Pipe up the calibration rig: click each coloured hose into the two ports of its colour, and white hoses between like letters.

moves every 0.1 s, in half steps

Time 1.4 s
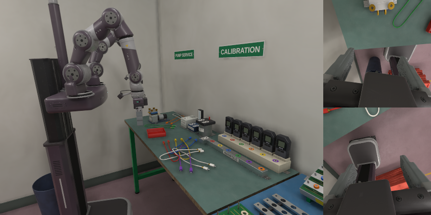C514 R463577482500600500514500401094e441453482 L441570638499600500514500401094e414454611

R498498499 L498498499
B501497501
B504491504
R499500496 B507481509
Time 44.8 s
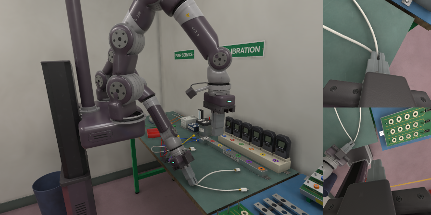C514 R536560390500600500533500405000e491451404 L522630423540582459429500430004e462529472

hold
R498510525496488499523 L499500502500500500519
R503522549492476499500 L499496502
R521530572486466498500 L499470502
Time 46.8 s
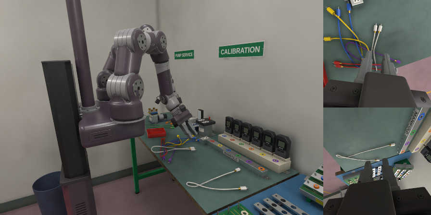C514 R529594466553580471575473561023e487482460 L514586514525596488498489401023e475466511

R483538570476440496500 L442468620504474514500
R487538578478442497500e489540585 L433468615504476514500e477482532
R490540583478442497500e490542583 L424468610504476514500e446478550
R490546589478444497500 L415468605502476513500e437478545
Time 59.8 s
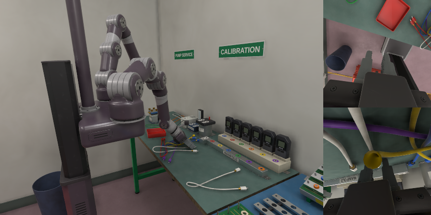C514 R537630511570571505493500600023e487524484 L452560571500600500551500414023e434448529

R501498498500500500477
hold
hold
R499498497
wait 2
R499496497
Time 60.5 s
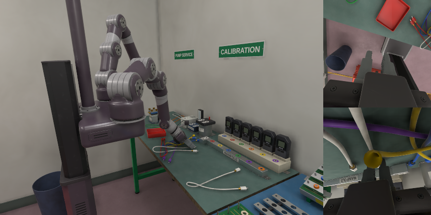C514 R537630511570571505493500600013e487524484 L452560571500600500551500414023e434448529

R497478497
R493456496
R485434493500498500500
R478420489500496500500
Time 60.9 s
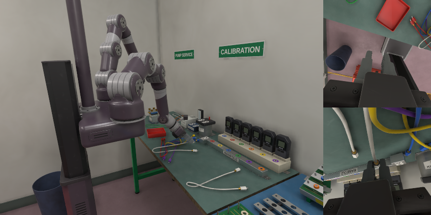C514 R535619510570571507491499600013e486516483 L452560571500600500551500414023e435448529

R469418486500496500500
R461418483500494500500
R459420483498494499500
R461420483498494499500
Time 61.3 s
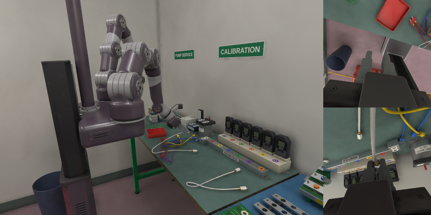C514 R526602508570571510487499599013e480498480 L452560571500600500551500414023e435448529

R467416485500494500500
R470414488500492500500
R474414489498492499500
R475412492498492499500
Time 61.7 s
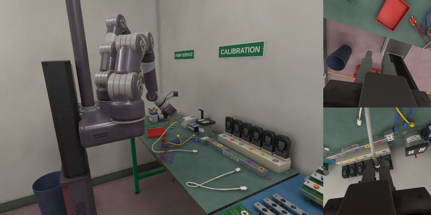C514 R520583505569571514480499598013e474480472 L452560571500600500551500414023e435449529

R479414493500490500500
R483410494500490500500
R489410494498490499500
R491410495498492499500
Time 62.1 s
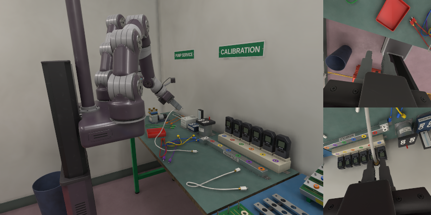C514 R517564505568571519473500596013e471465460 L452560571500600500551500414023e435449529

R496408494500492500500
R497408495500490500500
R498410493500490500500
R500408494500492500500
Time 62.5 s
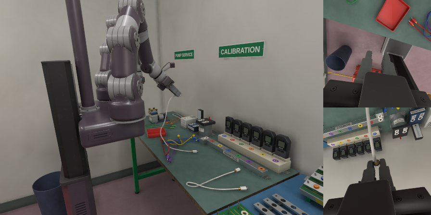C514 R516545504566571525466499594013e468453446 L452560571500600500551500414023e435449529

R502410494500492500500
R504408495498492499500
R504408493498492499500
R504408493500492500500
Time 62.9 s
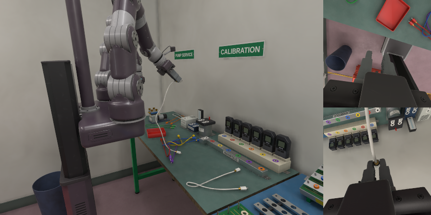C514 R517525503564571528460500592013e466446432 L452560571500600500551500414023e435449529

R506412494500494500500
R506414494500494500500
R506430494
R504452495500496500500
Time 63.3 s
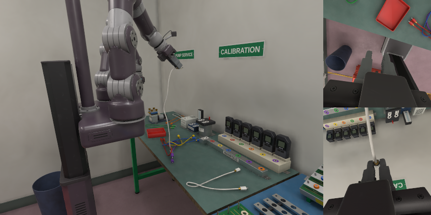C514 R518509502563571531457500590013e464443422 L452559571500600500551500414023e435449529

R503476497
hold
hold
hold
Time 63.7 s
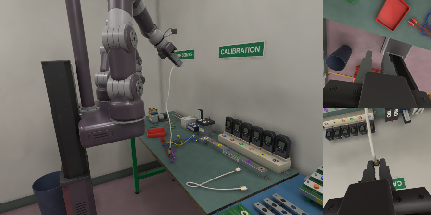C514 R519507502563571531456500590013e464443421 L452560571500600500551500414023e435449529

hold
hold
hold
hold
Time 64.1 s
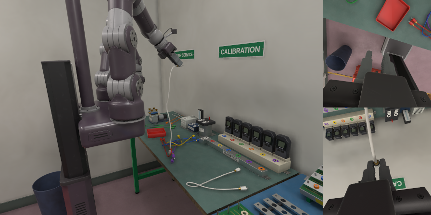C514 R518507502563571531456500590013e464443421 L452559571500600500551500414023e435449529

hold
hold
hold
hold
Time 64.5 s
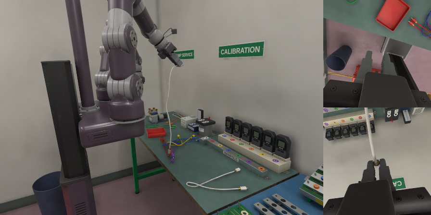C514 R518507502563571531456500590013e464443421 L452559571500600500551500414023e435449529

hold
hold
hold
hold
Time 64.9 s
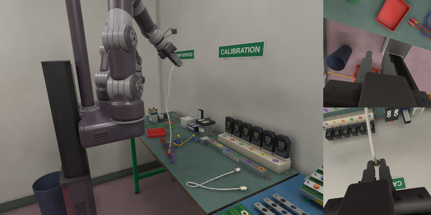C514 R518507502563571531456500590013e464443421 L452559571500600500551500414023e435449529

R492498491
R487500487
R480502483
R477502480
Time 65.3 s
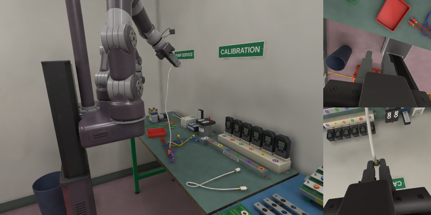C514 R515508500563571531456500590013e463443419 L452560571500600500551500414023e435449529

R478498478
R482492477
R493482483
R504472489
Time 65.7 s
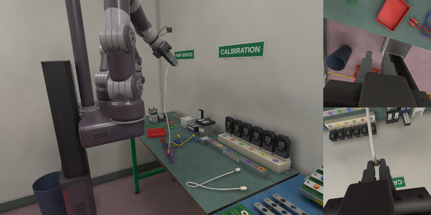C514 R513505496563571531456500590013e462442414 L452559571500600500551500414023e435449529

R509470492
R510468495
R510468495
R510470495
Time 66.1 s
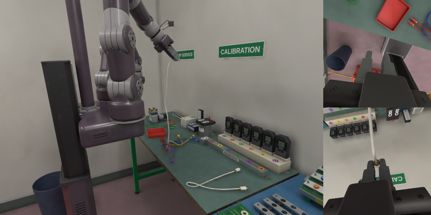C514 R515499495563571531456500590012e461442412 L452559571500600500551500414023e435449529

R508476496
R505484497
R503492497
hold
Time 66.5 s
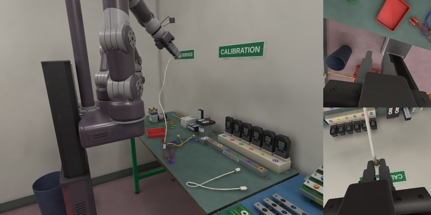C514 R516496495563571531456500590012e461442412 L452559571500600500551500414023e435449529

hold
R499498497
hold
hold
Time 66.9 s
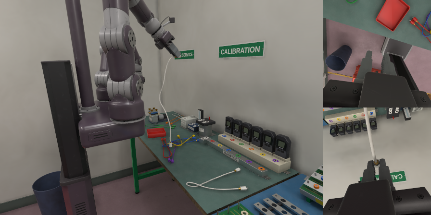C514 R516496495563571531456500590012e461442412 L452559571500600500551500414023e435449529

hold
hold
hold
hold
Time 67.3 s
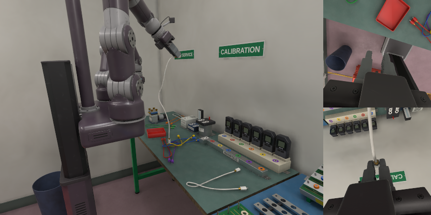C514 R516496495563571531456500590012e461442412 L452559571500600500551500414023e435449529

hold
hold
hold
hold
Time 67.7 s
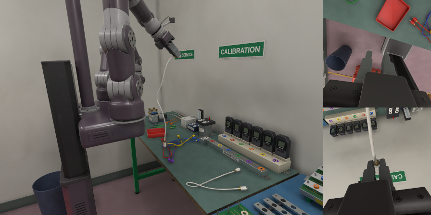C514 R516496495563571531456500590012e461442412 L452559571500600500551500414023e435449529

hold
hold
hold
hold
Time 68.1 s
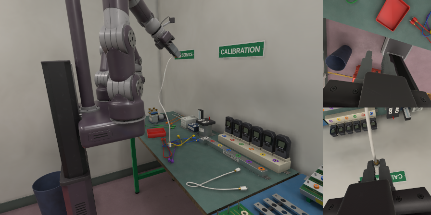C514 R516496495563571531456500590012e461442412 L452559571500600500551500414023e435449529

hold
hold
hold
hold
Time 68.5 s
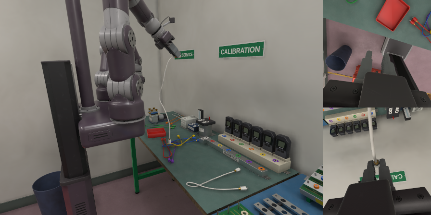C514 R516496495563571531456500590012e461442412 L452559571500600500551500414023e435449529

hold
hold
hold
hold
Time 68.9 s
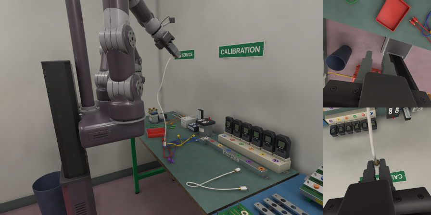C514 R516496495563571531456500590012e461442412 L452559571500600500551500414023e435449529

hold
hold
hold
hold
